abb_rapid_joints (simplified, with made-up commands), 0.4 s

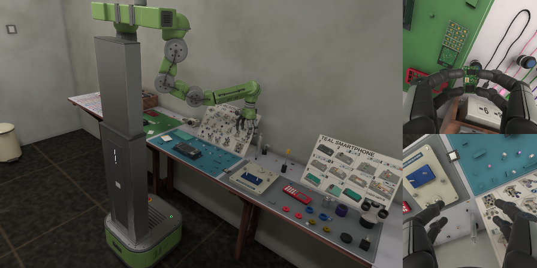R joints 46 -18 72 54 129 136 17, 365 -489 200, 0 0 -100, 40 91 0, 92, tips 18 -54 146, 18 54 146, -18 54 146, -18 -54 146. L joints 54 -4 34 69 138 122 18, 320 530 89, 0 0 -100, -41 91 0, 20, tips 19 19 130, 18 -17 131, -18 -18 131, -18 18 131. Torso joints 843. Base. Camera -808 -1088 807, 70 55 -45, 64 -76 7
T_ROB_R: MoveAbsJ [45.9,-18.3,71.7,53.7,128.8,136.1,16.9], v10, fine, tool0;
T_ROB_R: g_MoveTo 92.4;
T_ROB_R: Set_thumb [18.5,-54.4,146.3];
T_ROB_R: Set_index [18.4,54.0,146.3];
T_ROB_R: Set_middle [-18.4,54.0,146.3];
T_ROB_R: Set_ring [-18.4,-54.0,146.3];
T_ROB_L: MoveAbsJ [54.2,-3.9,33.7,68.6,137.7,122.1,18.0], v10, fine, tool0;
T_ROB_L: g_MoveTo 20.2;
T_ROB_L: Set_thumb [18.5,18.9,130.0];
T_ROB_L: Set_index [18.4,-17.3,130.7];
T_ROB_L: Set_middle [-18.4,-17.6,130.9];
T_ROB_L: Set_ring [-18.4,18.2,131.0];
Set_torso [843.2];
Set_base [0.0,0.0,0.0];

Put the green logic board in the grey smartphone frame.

T_ROB_R: MoveAbsJ [46.0,-18.4,71.8,53.8,128.9,136.2,16.7], v10, fine, tool0;
T_ROB_R: g_MoveTo 92.8;
T_ROB_R: Set_thumb [18.5,-55.1,146.8];
T_ROB_R: Set_index [18.4,54.4,146.3];
T_ROB_R: Set_middle [-18.4,54.4,146.3];
T_ROB_R: Set_ring [-18.4,-54.4,146.3];
T_ROB_L: MoveAbsJ [50.8,-1.8,32.4,67.0,139.1,120.5,17.8], v80, fine, tool0;
T_ROB_L: g_MoveTo 5.2;
T_ROB_L: Set_thumb [18.5,15.3,127.9];
T_ROB_L: Set_index [18.4,-9.8,126.5];
T_ROB_L: Set_middle [-18.4,-9.5,126.9];
T_ROB_L: Set_ring [-18.4,9.1,126.7];
